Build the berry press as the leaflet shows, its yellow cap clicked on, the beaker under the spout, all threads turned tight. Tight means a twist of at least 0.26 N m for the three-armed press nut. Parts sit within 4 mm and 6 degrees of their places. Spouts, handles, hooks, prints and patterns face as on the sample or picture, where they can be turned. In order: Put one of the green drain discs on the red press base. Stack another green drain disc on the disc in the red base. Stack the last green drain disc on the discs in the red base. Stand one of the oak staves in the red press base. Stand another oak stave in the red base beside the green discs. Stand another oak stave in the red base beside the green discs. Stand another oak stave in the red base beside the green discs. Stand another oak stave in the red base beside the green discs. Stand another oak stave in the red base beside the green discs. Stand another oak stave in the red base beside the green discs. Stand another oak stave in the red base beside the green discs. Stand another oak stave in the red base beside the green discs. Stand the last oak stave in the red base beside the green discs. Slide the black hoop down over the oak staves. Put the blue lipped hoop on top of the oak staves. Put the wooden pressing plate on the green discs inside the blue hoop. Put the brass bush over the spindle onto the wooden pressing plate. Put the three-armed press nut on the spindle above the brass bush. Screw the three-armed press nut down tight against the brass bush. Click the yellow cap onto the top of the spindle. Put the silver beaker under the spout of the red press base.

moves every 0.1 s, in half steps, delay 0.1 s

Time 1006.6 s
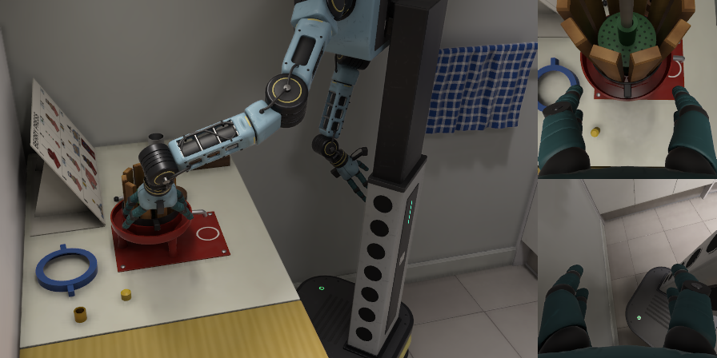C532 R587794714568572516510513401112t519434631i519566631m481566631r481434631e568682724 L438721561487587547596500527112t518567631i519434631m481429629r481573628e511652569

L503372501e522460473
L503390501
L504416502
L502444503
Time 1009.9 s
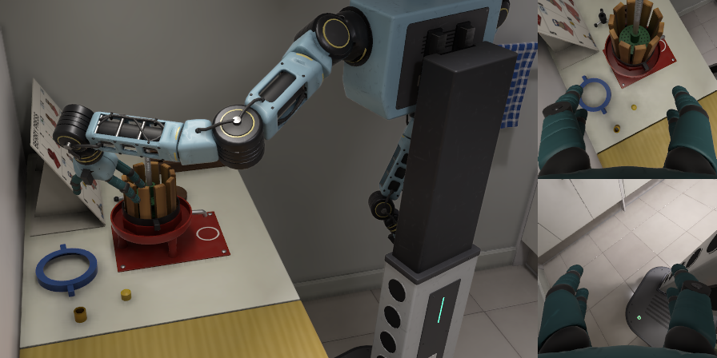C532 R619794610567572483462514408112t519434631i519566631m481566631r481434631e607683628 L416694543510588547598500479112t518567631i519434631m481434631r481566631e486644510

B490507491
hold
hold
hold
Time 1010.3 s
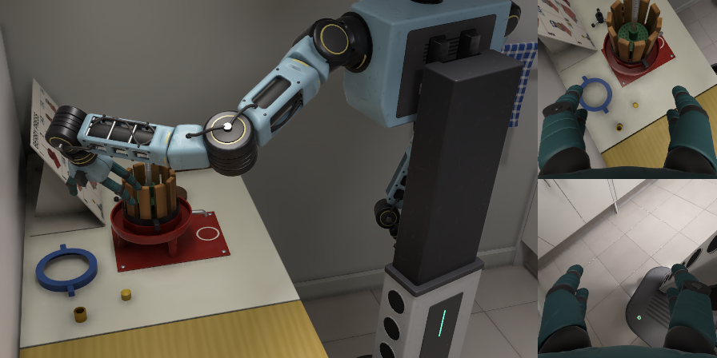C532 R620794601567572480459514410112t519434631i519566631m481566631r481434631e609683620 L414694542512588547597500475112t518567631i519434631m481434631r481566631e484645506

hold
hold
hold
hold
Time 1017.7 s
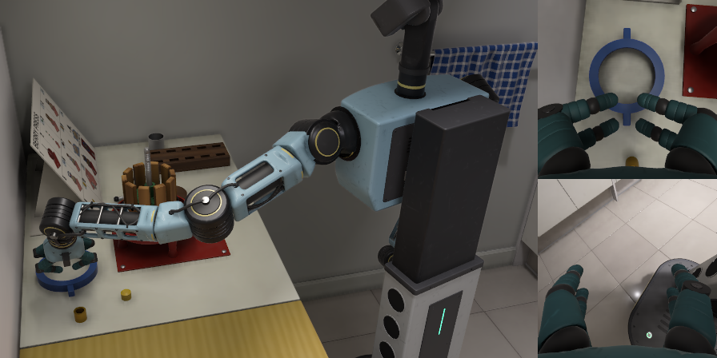C532 R631837608567572480459513410112t519434631i519566631m481566631r481434631e623731642 L387747543484589544594500534020t519518609i519482609m481482609r481518609e473692516

hold
L504498495503498501500
L506496491
hold
hold
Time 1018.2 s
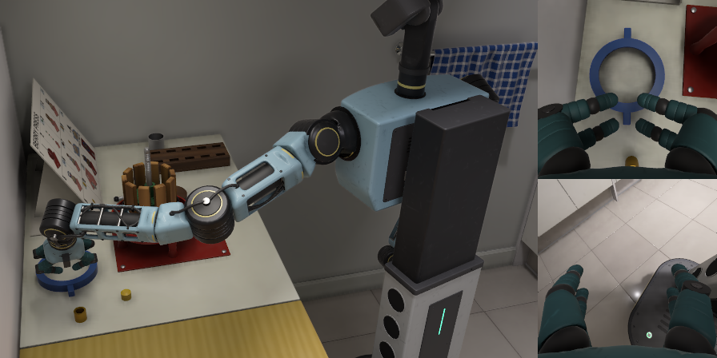C532 R630838608567572480459513410112t519434631i519566631m481566631r481434631e622731642 L387747542484588544594500535020t519518609i519482609m481482609r481518609e473692516

hold
hold
Lt500502507i500506503
Lt500500509
Lt500506509i500499504
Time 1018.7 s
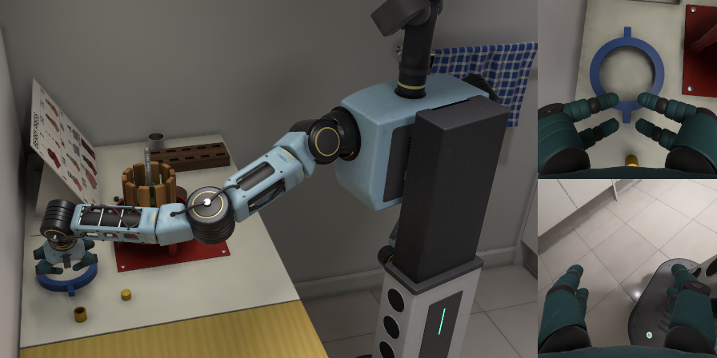C532 R630838608567572480459513410112t519434631i519566631m481566631r481434631e622731642 L388747542484588545594500535020t519519610i519483609m481482609r481518609e473692515

Lt500510508i500497505
Lt500513508i500492505
Lt500512507i500493505
Lt500512506i500492505
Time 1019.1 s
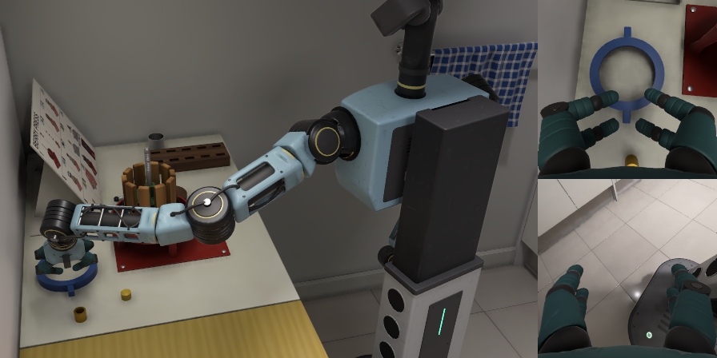C532 R630838608567572480459513410112t519434631i519566631m481566631r481434631e622731642 L388747542484588545594500535030t519528622i519482615m481482609r481518609e473692515

Lt500512505i500494504
Lt500513504i500494504
Lt500513503i500494504
Lt500514501i500494503
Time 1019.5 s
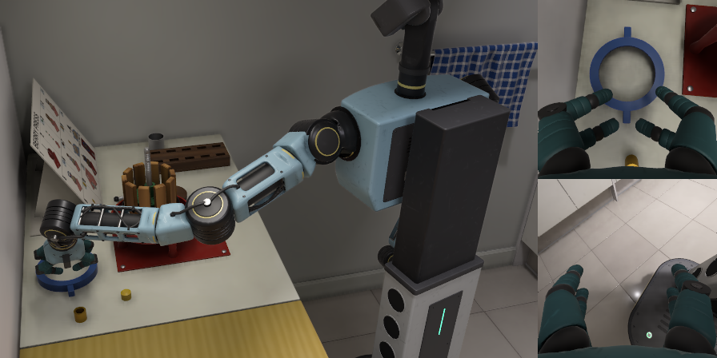C532 R630838608567572480459513410112t519434631i519566631m481566631r481434631e622731642 L388747542484588545594500535056t518546630i519474621m481482609r481518609e473692515

Lt500514500i500494503
Lt500514499i500494503
Lt500513498i500495503
Lt500513496i500495503
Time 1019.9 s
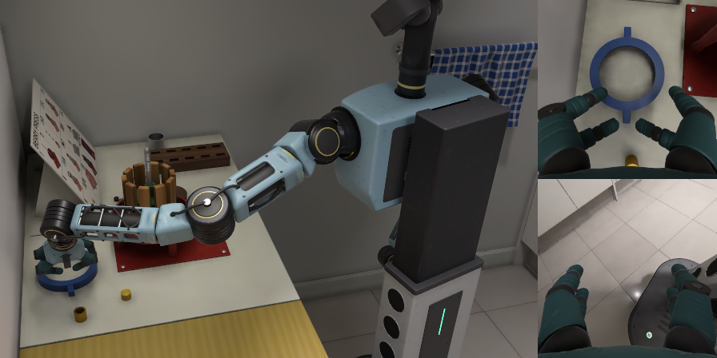C532 R630838608567572480459513410112t519434631i519566631m481566631r481434631e622731642 L388747542484588545594500535081t518564630i519467624m481482609r481518609e473692515

L503504501t500509497i500495503
L503508501i500494502
L503512498i500494502
L503512498i500494502
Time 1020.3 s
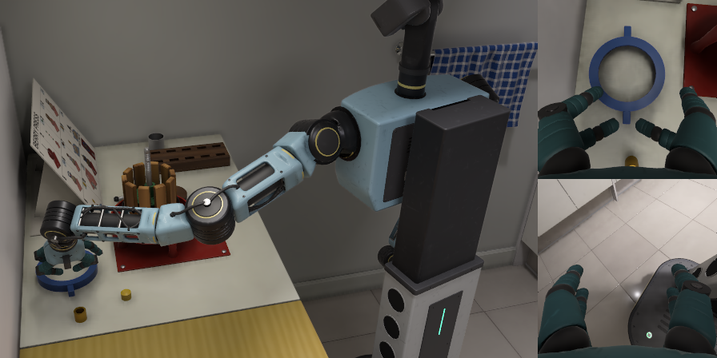C532 R630838608567572480459513410112t519434631i519566631m481566631r481434631e622732642 L388748542484588545594500535098t518575627i519461628m481482609r481518609e473692515

L503514498i500494502
L504514499i500494501
L503514501i500494501
L503514501498500501500i500494501
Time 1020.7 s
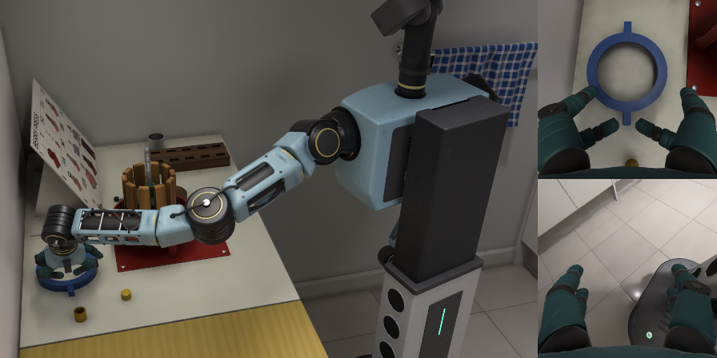C532 R630838608567572480459513410112t519434631i519566631m481566631r481434631e622732642 L388751542484588545594500535105t518575627i519454630m481482609r481518609e473693516

L502514499i500494501
L502514499i500494501
L504512499i500494500
L504512499i500493500
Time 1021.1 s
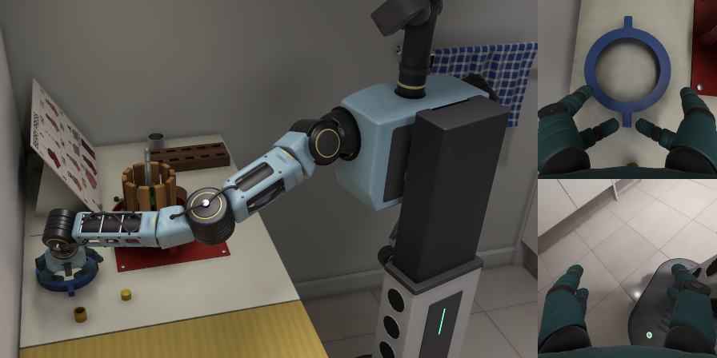C532 R630838608567572480459513410112t519434631i519566631m481566631r481434631e622732642 L388753542483588544594500535112t518575627i519446631m481482609r481518609e473694517

L504514499i500493500
L503514501i500494499
L503514501i500493499
L503514501i500493499
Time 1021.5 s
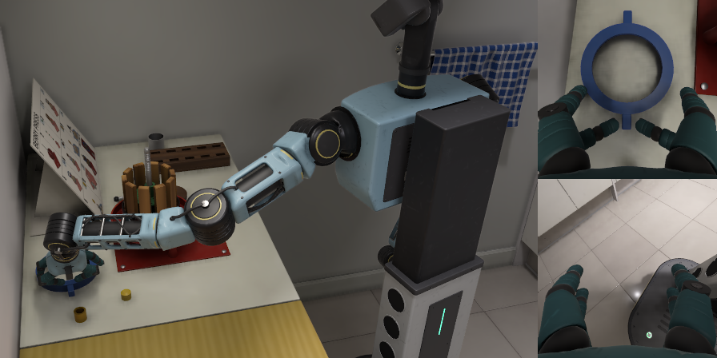C532 R630838608567572480459513410112t519434631i519566631m481566631r481434631e622732642 L388756542483588544594500535112t518575627i519439630m481482609r481518609e473695517

L502514499
L503514498i500494499
L503514498i500494498
L504512499i500493498
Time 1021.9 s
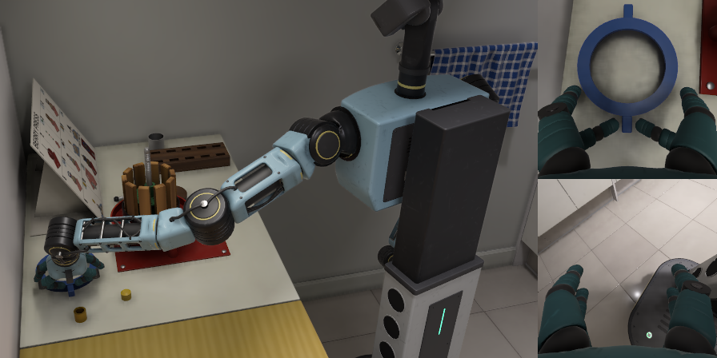C532 R630838608567572480459513410112t519434631i519566631m481566631r481434631e622732642 L388758541483588544594500535112t518575627i519431629m481482609r481518609e472695519

L503512501i500494497
L503512501
L503514501
L503512501500502500500
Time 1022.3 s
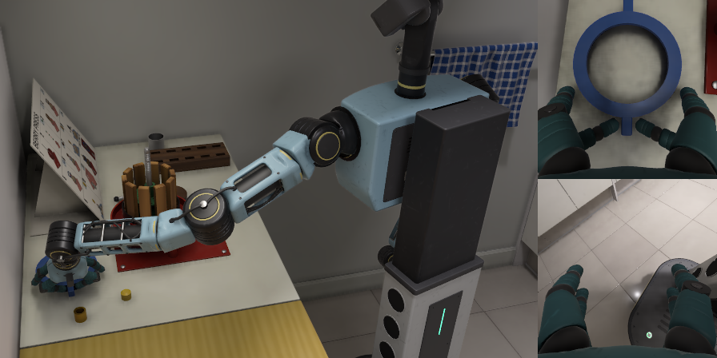C532 R630838608567572480459513410112t519434631i519566631m481566631r481434631e622732642 L388760542483588544594500535112t518575627i519425627m481482609r481518609e472696520

Li500499500
hold
L504500499
hold
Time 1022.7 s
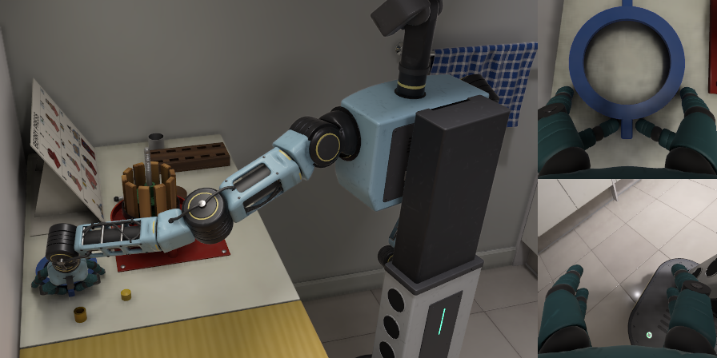C532 R630838608567572480459513410112t519434631i519566631m481566631r481434631e622732642 L388762542484588544594500534112t518575627i519424626m481482609r481518609e471697521

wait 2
Lt500488504i500515505m500505500r500495500
Lt500486504
Li500513504m500505500r500495500
Lt500497501i500504502m500505500r500495500
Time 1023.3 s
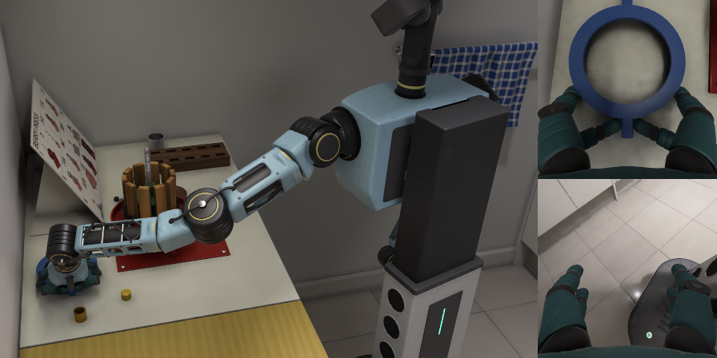C532 R630838608567572480459513410112t519434631i519566631m481566631r481434631e622732642 L388762542484588544594500534112t518566630i519432629m481485609r481515609e472697521

Lt500494502i500510503m500503498r500497498
Lt500484504i500524506m500508494r500492494
Lt500475504i500539505m500513489r500487489
Lt500472504i500543504m500515488r500486488
hold
Lr500487489
hold
Li500541503
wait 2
L503480501
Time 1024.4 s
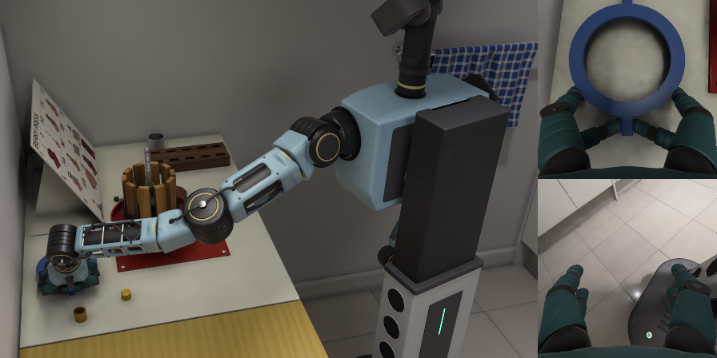C532 R630838608567572480459513410112t519434631i519566631m481566631r481434631e622732642 L388762542484588545594500534110t518562631i519436631m481488609r481512609e472697521

L507458503
L516424509
L528394517
L540372523
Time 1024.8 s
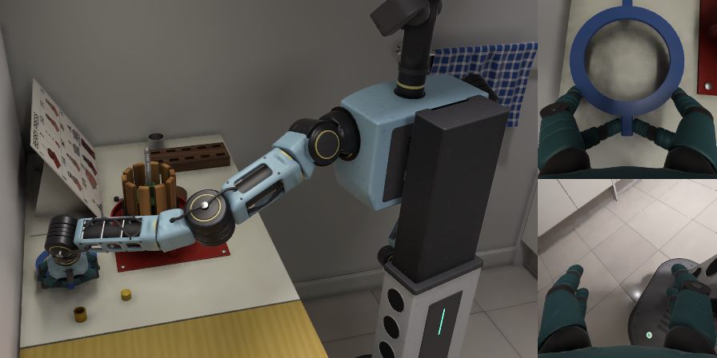C532 R630838608567572480459513410112t519434631i519566631m481566631r481434631e622732642 L388758542484588544594500534110t518562631i519436631m481488609r481512608e473696518

L547362526500502500500
L548360528e528482459
L545360527500502500500
L546362529i499540503m500513489r500487490
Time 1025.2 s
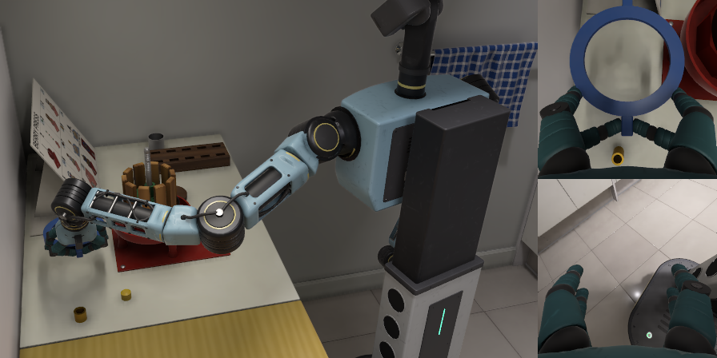C532 R630838608567572480459513410112t519434631i519566631m481566631r481434631e622732642 L395735546484589544594500534110t518562631i519436631m481488609r481512608e479693509

L546362529500504500500
L549362529
L551364533
L558368535502502499500e490478500
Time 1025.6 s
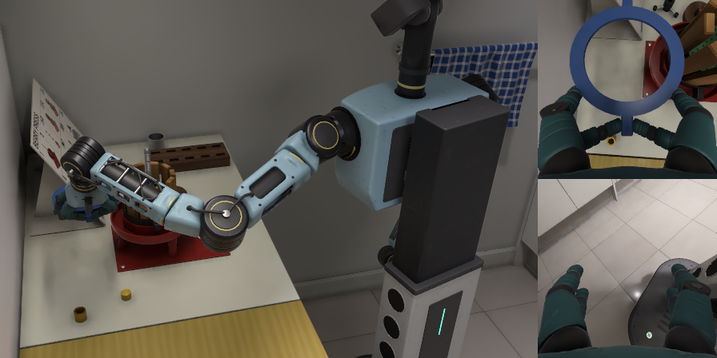C532 R630838608567572480459513410112t519434631i519566631m481566631r481434631e622731642 L402714551484589543595501533110t517562631i519436631m481488609r481512608e480691506

L563372539502502499500
L569376545502504499500
L575384550t502474504i499539504m500513490r500488491
L588416558502506499500
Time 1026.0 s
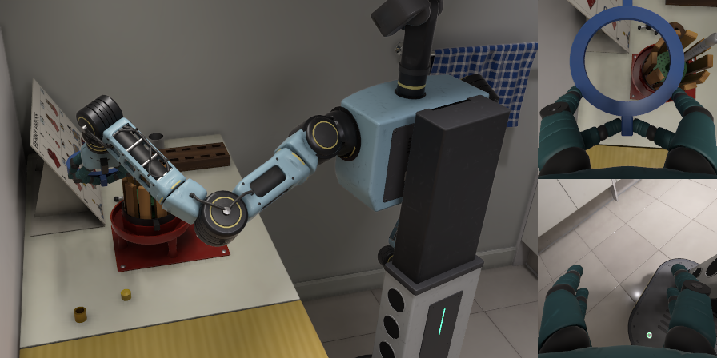C532 R630838608567572480459513410112t519434631i519566631m481566631r481434631e622732642 L412695557485589543595501532110t517562631i519436631m481488609r481512608e479688506

L600458565
L593520558502506499500e529532485
L577570549
L559602537
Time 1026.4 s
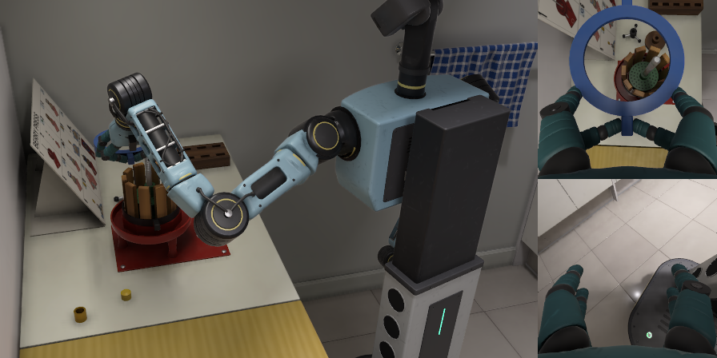C532 R630838608567572480459513410112t519434631i519566631m481566631r481434631e622732642 L425689566485589543596502529110t518562631i519436631m481488609r481512609e479689507

L549608529
L537590523i499539503
L528566517i499539503
L518538509502502499500i499538504
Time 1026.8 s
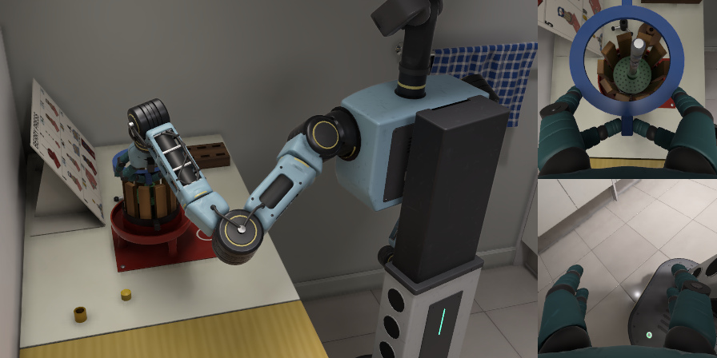C532 R630838608567572480459513410112t519434631i519566631m481566631r481434631e622732642 L432705571486589544596501529110t518562631i519436631m481488609r481512609e487696503

hold
hold
hold
hold
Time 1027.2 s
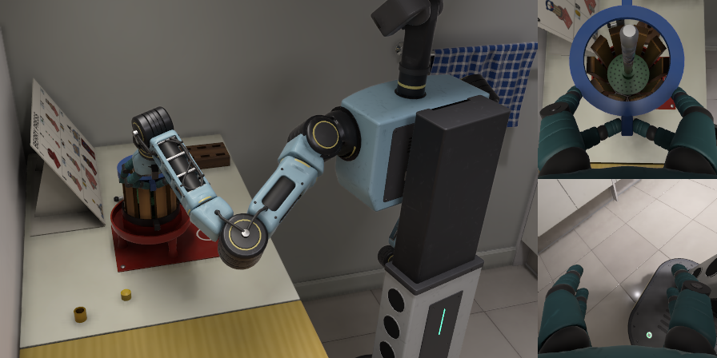C532 R630838608567572480459513410112t519434631i519566631m481566631r481434631e622732642 L434709572487589544596500528110t518562631i519436631m481488609r481512609e489698503

hold
L503500501503500501500
L503504501
L503508501t501475504i499538504m499513491r499488492
L504512499503502501500i499538504
L504512499i499537504
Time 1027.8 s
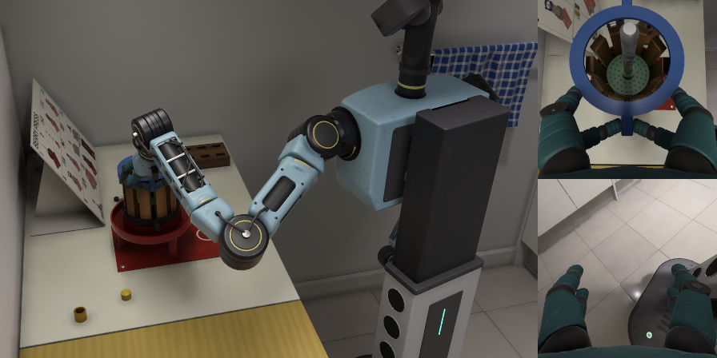C532 R630838608567572480459513410112t519434631i519566631m481566631r481434631e622732642 L434710572487589545596500528110t518562631i519436631m481488609r481512609e490699502

L504512499504502502500i499537504
L503512501i499537504
L504514499i499537504
L503514498503500501500i499537504e511502495
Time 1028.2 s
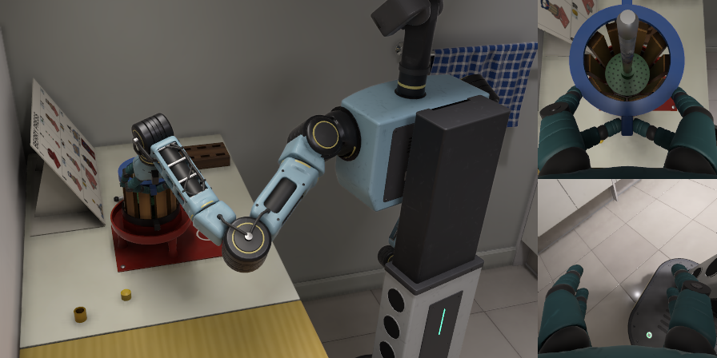C532 R630838608567572480459513410112t519434631i519566631m481566631r481434631e622732642 L434712572487588546596500527110t518562631i519436631m481488609r481512609e491700502

L503514498i499537504
L502510499503500501500i499537504
Li499537504r499488492
Li499537504r499488492
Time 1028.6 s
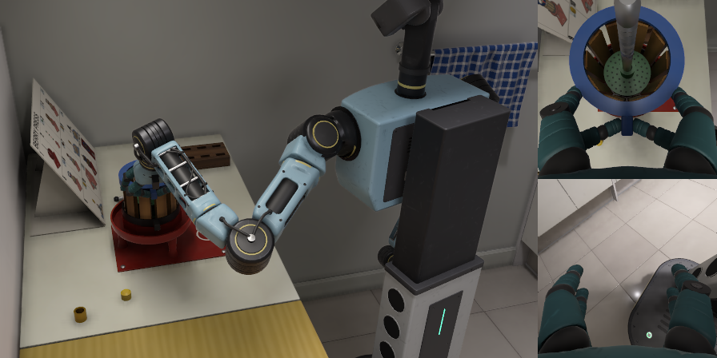C532 R630838608567572480459513410112t519434631i519566631m481566631r481434631e622731642 L434715572487587547596500527110t518562631i519436631m481488609r481512609e493701501

Li499537504r499488492
Li499537504r499488492
Li499537504r499488492
L503498501t501478504i499533504m499511492r499489493
Lt501490503i499515504m500505497r500495497
Lt500501500i500499500m500499500r500501500
Lt500503500i500497500m500497500r500503500
Lt500504500m500496500r500504500
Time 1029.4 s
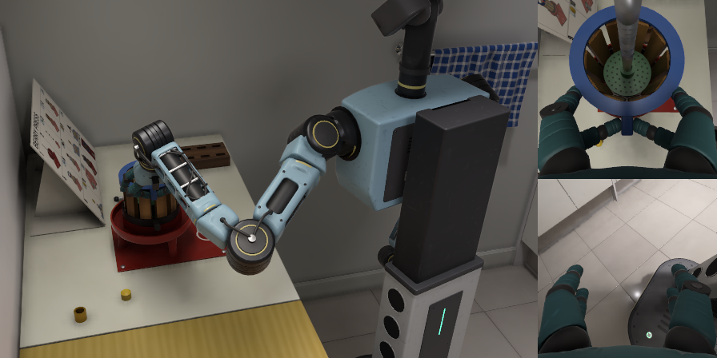C532 R630838608567572480459513410112t519434631i519566631m481566631r481434631e622731642 L434715572487587547596500527112t518563631i519435630m481487610r481513610e493701501

Lm500482505r500519505
Li500501501m500465520r500535520
Lm500452520r500548520
Lt500499500m500465514r500535514
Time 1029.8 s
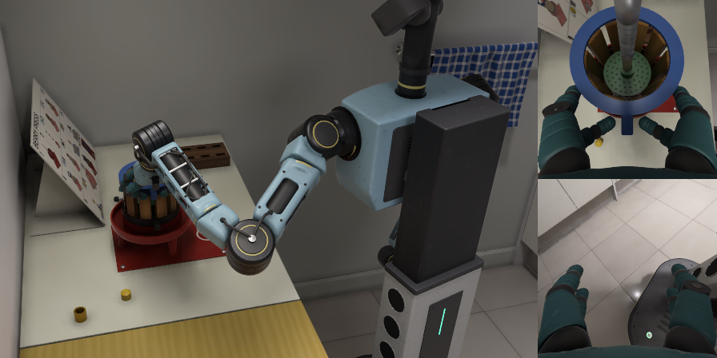C532 R630838608567572480459513410112t519434631i519566631m481566631r481434631e622732642 L434715572487587547596500527112t518567631i519433630m481477613r481523613e493701501

Lm500481504
Lm500492500r500508500
Lr500504500
hold
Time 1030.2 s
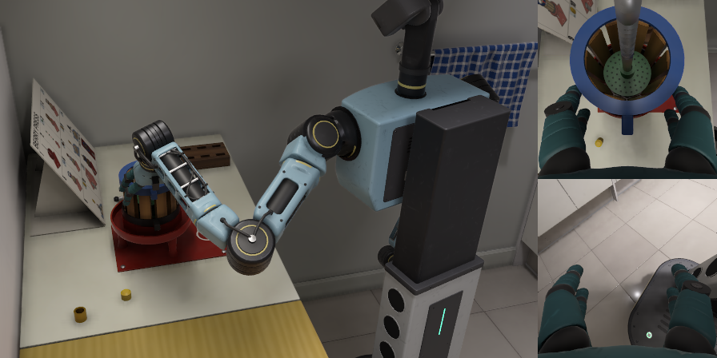C532 R630838608567572480459513410112t519434631i519566631m481566631r481434631e622732642 L434715572487587547596500527112t518566631i519433631m481437631r481563631e493701501

L504494492
L508490483
L511474470
L515458461
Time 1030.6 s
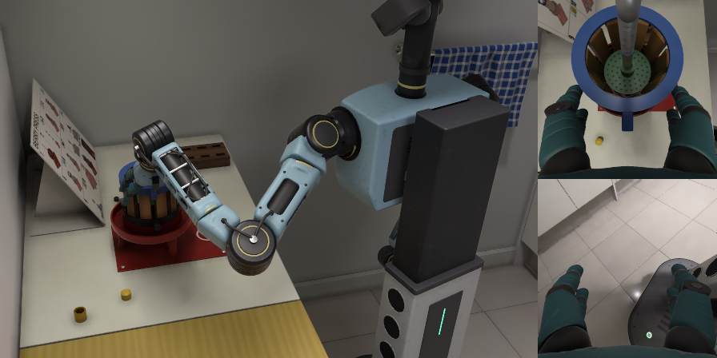C532 R630838608567572480459513410112t519434631i519566631m481566631r481434631e622732642 L434714571487587547596500527112t518566631i519434631m481434631r481566631e494701501

L515444458
L516436460
L514442467
L510454476
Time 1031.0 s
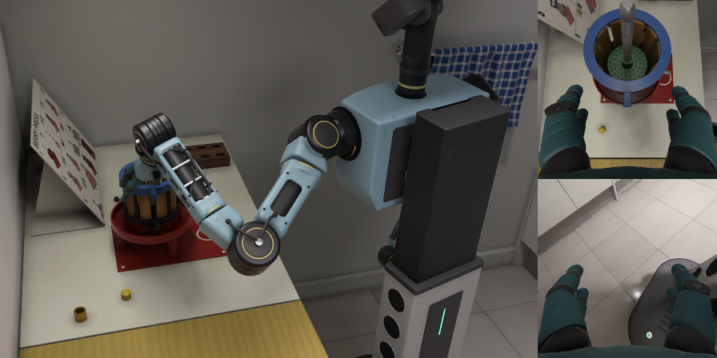C532 R630838608567572480459513410112t519434631i519566631m481566631r481434631e622732642 L436707565487587548596500527112t518566631i519434631m481434631r481566631e495701501

L507470486
hold
hold
L503496501
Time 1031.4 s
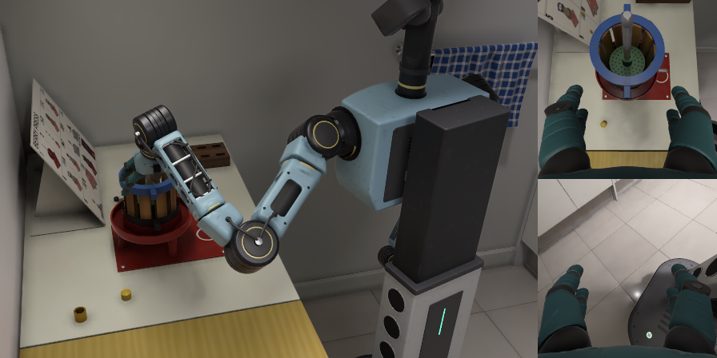C532 R630838608567572480459513410112t519434631i519566631m481566631r481434631e622732642 L437701562487587547596500527112t518566631i519434631m481434631r481566631e494700501

hold
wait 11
R503494501 L503492501e501490497
R503480501e500480500 L503480501e501476497
R503462501e501462502 L503460501e501458497
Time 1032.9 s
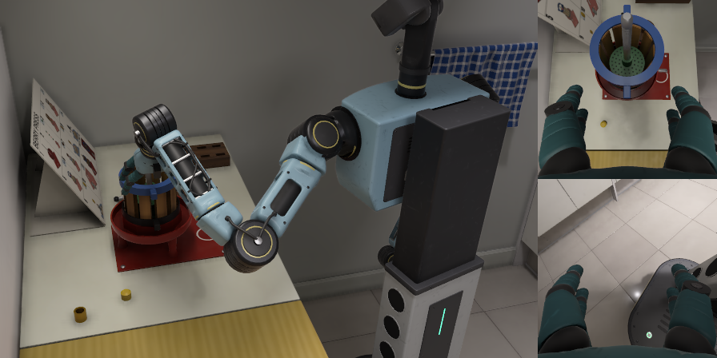C532 R631837608567572480459513410112t519434631i519566631m481566631r481434631e622731642 L437701562487587547596500527112t518566631i519434631m481434631r481566631e493700501

R500444500e503448505 L502442499e497446499
R500434500e504440509 L502430499e494440502
R500434500e503438508 L502432499e494440502
R502438499e501440504 L503436501e497440502
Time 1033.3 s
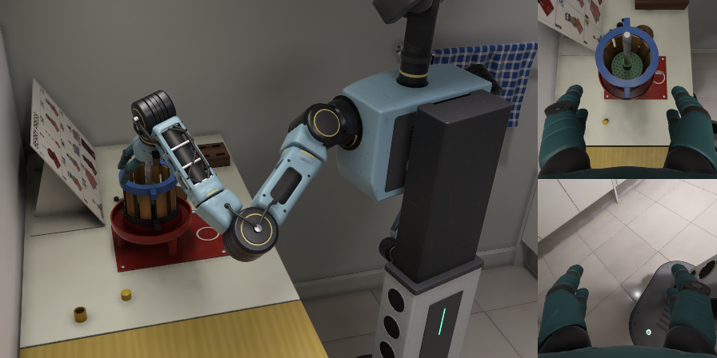C532 R630829608567572480459513410112t519434631i519566631m481566631r481434631e623725643 L437692562487587547596500527112t518566631i519434631m481434631r481566631e493693501

R503442501e501442502 L503440501e500442500
R503450501e498446494 L503448501e502444499
R503464501e495456486 L503462501e506454498
hold
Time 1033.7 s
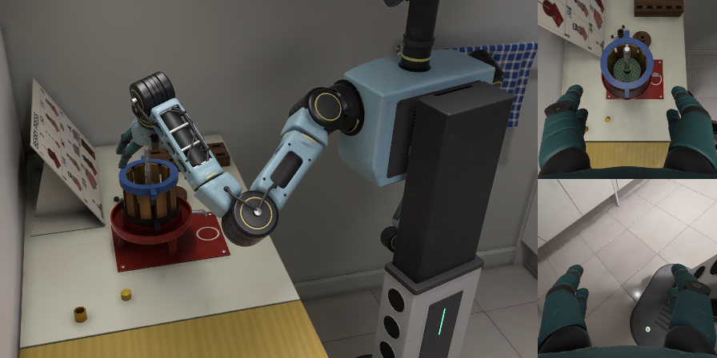C532 R631820608567572480459513410112t519434631i519566631m481566631r481434631e623715644 L437683562487587547596500527112t518566631i519434631m481434631r481566631e493684501

hold
hold
hold
hold
B504497500
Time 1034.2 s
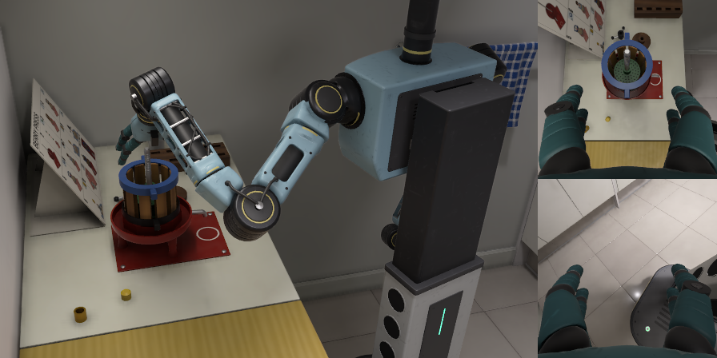C532 R631818608567572480459513410112t519434631i519566631m481566631r481434631e623712642 L437682562487587547596500527112t518566631i519434631m481434631r481566631e493680500

B513490500
B525480500
B536471501
B543466501
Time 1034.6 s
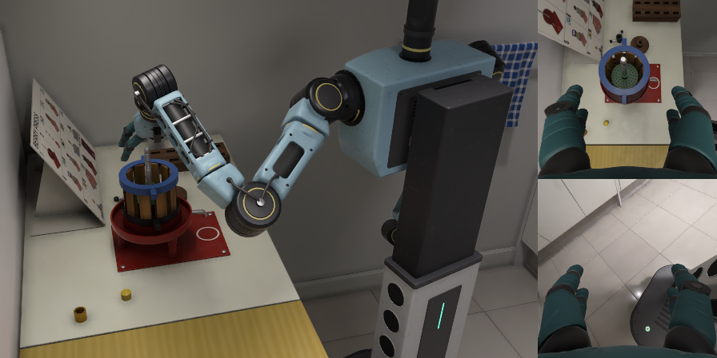C532 R632818615567572481459514410112t519434631i519566631m481566631r481434631e623712648 L438682569487587548596500527112t518566631i519434631m481434631r481566631e494680507

B546463500
L500500500 B545465500
B539469501
R499498496 B529477501
